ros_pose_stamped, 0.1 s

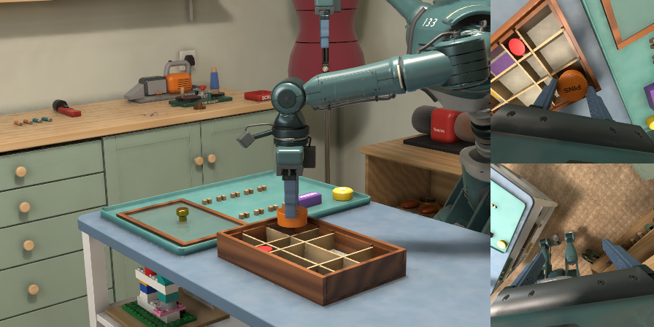R 355 -217 322, 0 0 -100, 0 -100 0, 110. L 438 494 78, 0 0 -100, -5 -100 0, 55. Base. Camera 412 1850 495, 8 -97 -24, -100 -7 -3
right_pose: {position: {x: 0.3554, y: -0.2170, z: 0.3218}, orientation: {x: -1.000, y: 0.000, z: 0.000, w: 0.000}}
right_gripper: {position: 0.1100}
left_pose: {position: {x: 0.4375, y: 0.4937, z: 0.0779}, orientation: {x: -1.000, y: 0.026, z: -0.001, w: 0.000}}
left_gripper: {position: 0.0552}
base: {forward: 0.0000, left: 0.0000, turn_left: 0.000}

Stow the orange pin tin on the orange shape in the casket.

right_pose: {position: {x: 0.3555, y: -0.2169, z: 0.3218}, orientation: {x: -1.000, y: 0.000, z: 0.000, w: 0.000}}
left_pose: {position: {x: 0.4381, y: 0.4929, z: 0.0639}, orientation: {x: -0.999, y: 0.035, z: 0.002, w: -0.002}}
left_gripper: {position: 0.0511}
base: {forward: 0.0001, left: 0.0000, turn_left: 0.000}
